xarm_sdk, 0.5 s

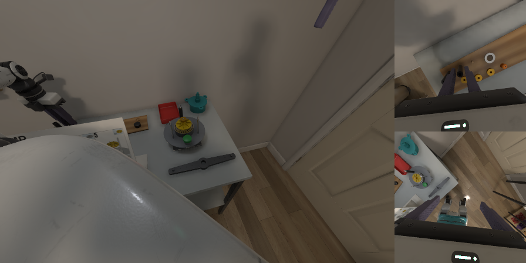R 439 -31 1335, 0 0 -100, 0 -100 0, 128. L 155 821 913, 7 5 -100, 55 -83 0, 28. Base. Head 35 48. Camera 135 45 1364, 55 38 -74, 57 -82 0
right.set_servo_cartesian([439.2, -30.6, 1335.0, -180.0, 0.0, 0.0])
right.set_gripper_position(850)
left.set_servo_cartesian([155.0, 821.2, 912.7, -179.9, -5.2, 33.6])
left.set_gripper_position(189)
base.move(0.0, 0.0, 0.0)
head.move(34.9, 48.0)

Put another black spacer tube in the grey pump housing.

right.set_servo_cartesian([439.1, -30.8, 1335.1, -180.0, 0.0, 0.0])
left.set_servo_cartesian([155.5, 821.2, 904.7, -179.9, -5.3, 33.6])
left.set_gripper_position(56)
